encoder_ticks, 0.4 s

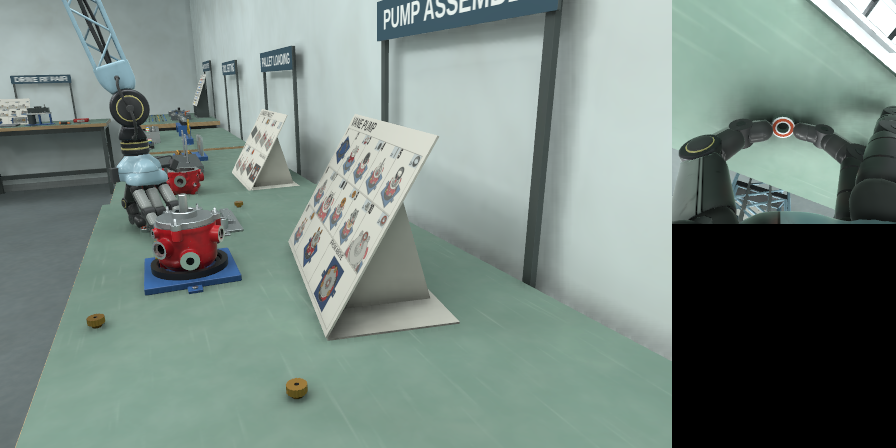R joints -27 32 -10 133 21 16 65, 504 146 8, 1 0 -100, 40 -92 0, 24, tips 0 -26 158, 30 124 158, 0 22 161, -30 121 161. Torso joints 528. Base. Camera 437 -1064 338, 40 87 -28, 90 -42 -2
1739,2418,1933,3558,2282,2225,2791,24,0,-26,158,30,124,158,0,22,161,-30,121,161,528,0,0,2048

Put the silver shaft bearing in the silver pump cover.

1737,2415,1930,3558,2281,2228,2792,8,0,-22,157,30,119,162,0,16,159,-30,119,161,528,0,0,2048
